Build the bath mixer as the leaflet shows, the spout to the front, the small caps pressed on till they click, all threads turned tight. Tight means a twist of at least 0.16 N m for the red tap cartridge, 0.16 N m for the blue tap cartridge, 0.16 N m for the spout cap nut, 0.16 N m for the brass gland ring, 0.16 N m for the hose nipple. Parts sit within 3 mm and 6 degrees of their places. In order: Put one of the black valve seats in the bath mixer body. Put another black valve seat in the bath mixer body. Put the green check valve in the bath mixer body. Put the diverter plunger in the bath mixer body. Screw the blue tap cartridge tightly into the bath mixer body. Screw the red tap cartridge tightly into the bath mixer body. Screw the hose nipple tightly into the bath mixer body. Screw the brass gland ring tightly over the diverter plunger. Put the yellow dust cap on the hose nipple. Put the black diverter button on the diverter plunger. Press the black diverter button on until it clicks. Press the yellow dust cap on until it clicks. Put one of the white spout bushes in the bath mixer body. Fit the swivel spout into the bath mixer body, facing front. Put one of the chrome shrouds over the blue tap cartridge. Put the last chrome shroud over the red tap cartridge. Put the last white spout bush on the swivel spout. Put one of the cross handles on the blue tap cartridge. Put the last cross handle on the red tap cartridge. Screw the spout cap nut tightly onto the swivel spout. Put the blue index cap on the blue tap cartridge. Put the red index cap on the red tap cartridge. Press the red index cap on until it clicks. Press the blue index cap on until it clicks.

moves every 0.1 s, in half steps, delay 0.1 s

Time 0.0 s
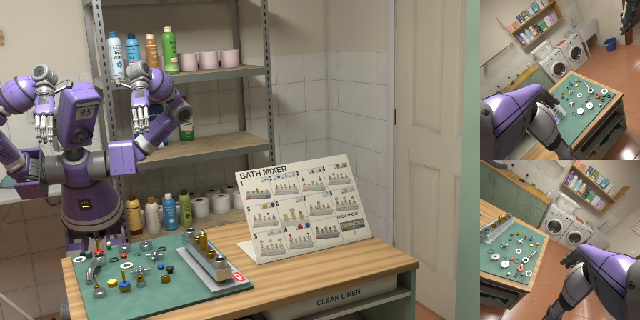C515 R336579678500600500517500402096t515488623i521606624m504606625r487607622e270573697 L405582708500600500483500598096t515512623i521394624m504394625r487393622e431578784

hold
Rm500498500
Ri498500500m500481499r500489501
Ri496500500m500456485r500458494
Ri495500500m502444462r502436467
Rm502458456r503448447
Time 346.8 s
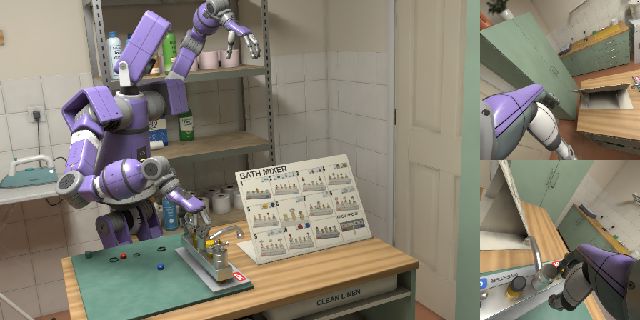C515 R461645606500600500591500459042t515518624i524577625m506574625r490540566e368615632 L500526752500600500415500553096t515512623i521394624m504394625r487393622e447513823

R523500537i500501500m500502501
R514500550
R519500550
R496500547t511505501
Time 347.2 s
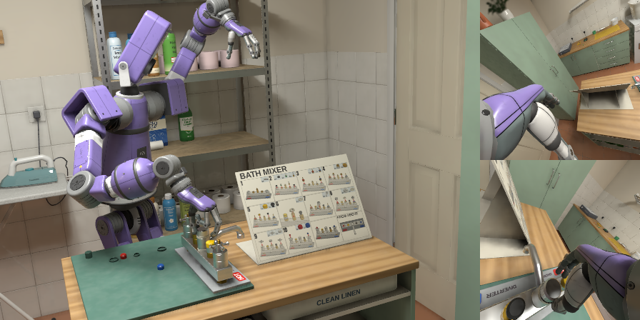C515 R468645610499600499591500459046t506514624i524575625m506575625r490540566e375616634 L500526752500600500415500553096t515512623i521394624m504394625r487393622e447513823

R465498531t511509500
R456500497t504504500
R466500467t499501500
R469502453t497499500m499494499
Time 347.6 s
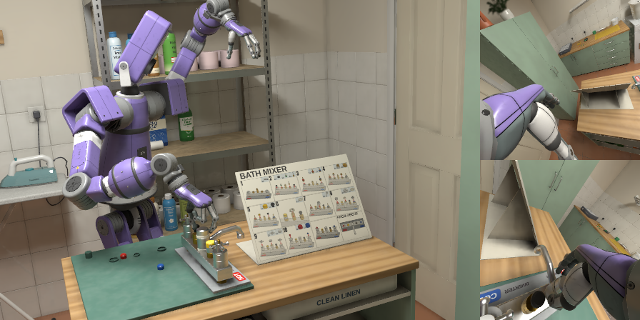C515 R464645616500600500592500460044t518519624i524575625m507581626r490540566e369617634 L500526753500600500415500553096t515512623i521394624m504394625r487393622e447513824

R474502450m499492498
R514502454500500500500i497491499m500494498
R554500466500496500500i498490499m500499500
R550500505500484500500i500498500m500501501
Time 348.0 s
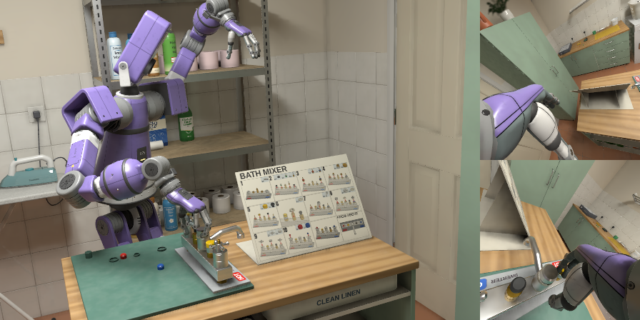C515 R461645606500600500592500460043t515518624i524577625m506574625r490540566e368615633 L500526752500600500415500553096t515512623i521394624m504394625r487393622e447513823

R524500539498472501500m500502501
R511500552500466500500i501502500
R510498555502464499500t506502500
R483498541502466499500t510506501
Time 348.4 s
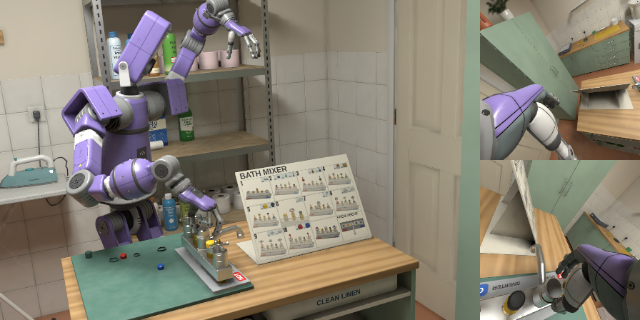C515 R468646611499600500597501477047t507513624i524575625m506575625r490540566e374615633 L500526752500600500415500553096t515512623i521394624m504394625r487393622e447513823

R454498517500466500500t509509500
R461500482500466500500t503504500
R485500460502466499500t499500500
R507500472500474500500m500495499
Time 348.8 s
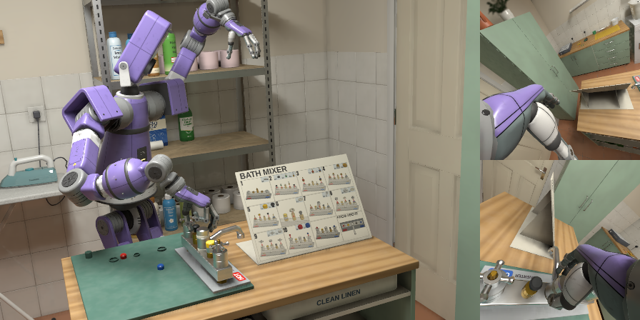C515 R462645615500600500600500504044t518519624i524576625m507580626r490540566e369613631 L500526753500600500415500553096t515512623i521394624m504394625r487393622e447513824

R520500497500482500500t498502500i499500500m500498499
R515500505500490500500t499505500
R505500504500496500500
Rt500504500m500501500
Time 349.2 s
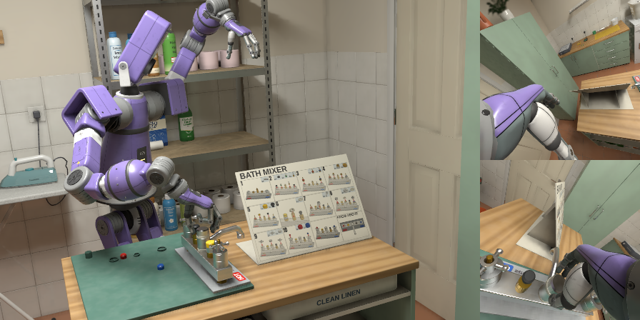C515 R465645612500600500598500519042t515520624i524577625m507578625r490540566e374611631 L500526752500600500415500553096t515512623i521394624m504394625r487393622e447513823

Rt500502499i500499500m500498499
Rt501510498i500495500m500494499r500500498
Rt501519495i499490499m499490498r500500497
Rt502524493i499488498m499489497r500500497
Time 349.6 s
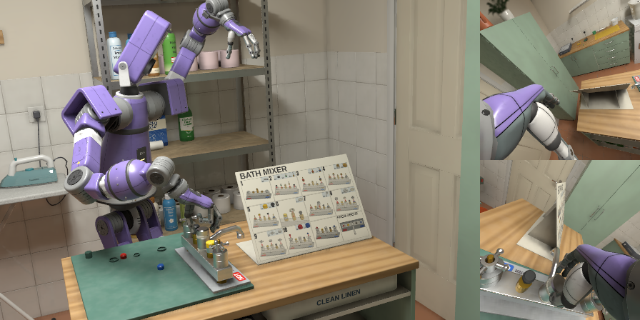C515 R465645612500600500598500519039t515523624i524576625m507576625r490540565e374611631 L500526752500600500415500553096t515512623i521394624m504394625r487393622e447513823

Rr500500497
Rt502524493i499490498m500490498r500500497
hold
Rr500500497
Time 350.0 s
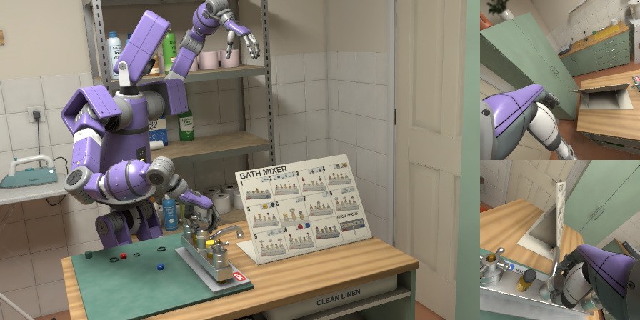C515 R464646612500600500598500519031t516526624i523571625m506572624r490540561e374611631 L500526752500600500415500553096t515512623i521394624m504394625r487393622e447513823

Rt502525492
R503498501500504500500r500501497
R503498501500518500500
R503498501500530500500
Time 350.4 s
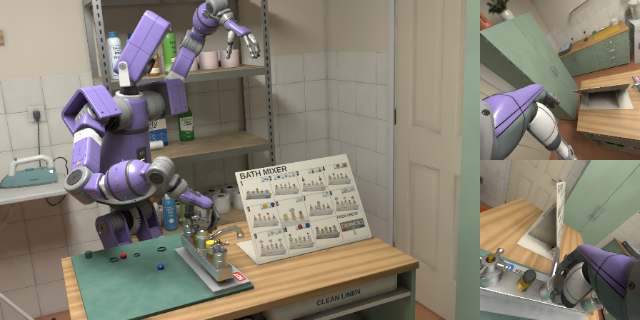C515 R464646612500600500598500518030t515526624i523571625m506571625r490540558e374611631 L500526752500600500415500553096t515512623i521394624m504394625r487393622e447513823

R504498500499536498500m500491497r500501499
R504498500499540498500
R503498498500542500500
R503498498500540500500t509525492i498493498m499489496r500501499
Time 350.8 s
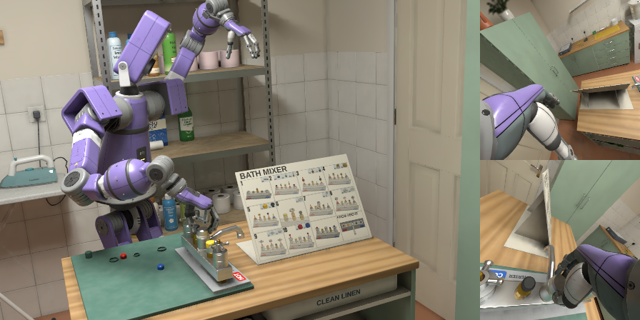C515 R464646613500600500600500494030t510526624i524569625m507572625r490542556e371613632 L500526753500600500415500553096t515512623i521394624m504394625r487393622e447513823

R503498498499530498500t512524492
R503496498499522498500
R500500500500496500500t515524492
hold
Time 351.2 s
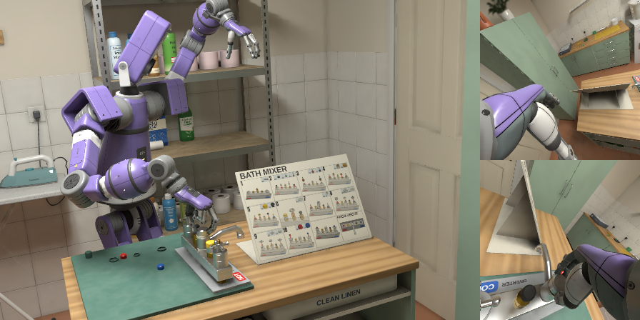C515 R465646613500600500596500472029t507527623i525570625m506572624r490543556e370615633 L500526753500600500415500553096t515512623i521394624m504394625r487393622e447513823

Rt515524493i498490498
hold
hold
R500500500500500500500t515524492i497489498
hold
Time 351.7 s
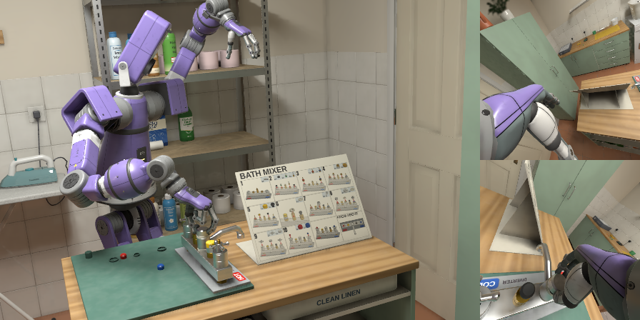C515 R464646612500600500597500478029t510527624i524572625m506571624r490543556e370614632 L500526752500600500415500553096t515512623i521394624m504394625r487393622e447513823

R501500502
hold
Rt512519494i499490498m499492498
R503500505t505507498i499496499m500497499
R504500507t500499500i500501500m500501500
Rt500499500
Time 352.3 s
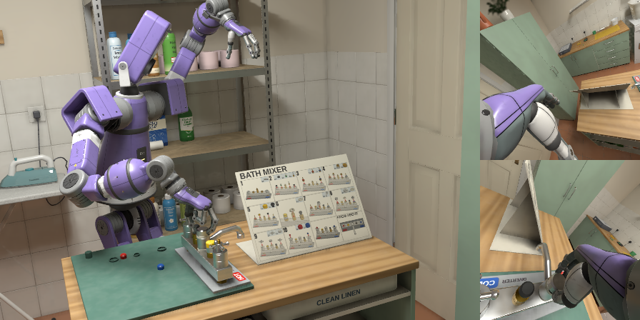C515 R464646612500600500598500478030t512527624i524572625m506571624r490543556e370614632 L500526752500600500415500553096t515512623i521394624m504394625r487393622e447513823

R503498505501502502500t500499500i500502500m500502500
R502496503t501499500i500503500m500502500
R501492502500502500500t502495500i500506500m500505500r500500501
R500484500t503491500m500507500r500499505
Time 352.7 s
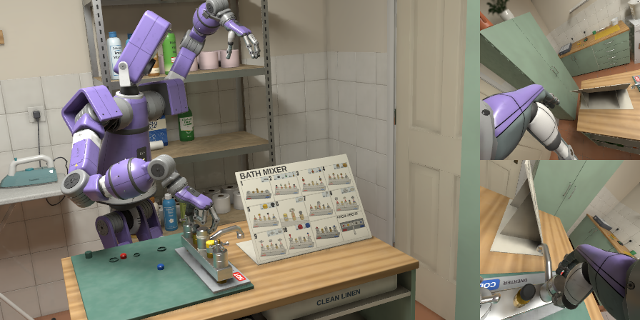C515 R465645613499600501597501478036t511523624i523574625m506574624r490543556e371614632 L500526752500600500415500553096t515512623i521394624m504394625r487393622e447513823

R497474499t504491500i500502500m500505501r500498507
R490464499500502500500t502495500m500501501r500497507
R481460500500506500500t501503500i500498500r500499506
R453480501500512500500t500506500i500495500m500493500
